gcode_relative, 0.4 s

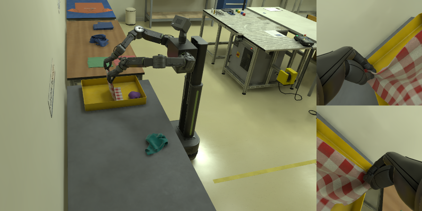R 673 -112 204, 13 0 -99, 99 0 13, 0, tips 15 39 101, 14 50 104, 4 40 104, -10 41 102, -24 42 92. L 673 113 204, 14 0 -99, -99 0 -14, 0, tips 9 -35 103, 18 -40 105, 1 -44 106, -10 -39 102, -23 -40 92. Base. Camera 898 1954 1236, -27 -78 -56, -96 29 6

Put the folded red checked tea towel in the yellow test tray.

T1 G91 G1 X52.8 Y-0.4 Z-56.6 A0.3 B-2.6 C0.1 S0.0
T2 G91 G1 X53.2 Y0.3 Z-57.5 A0.1 B-2.4 C-0.1 S0.0
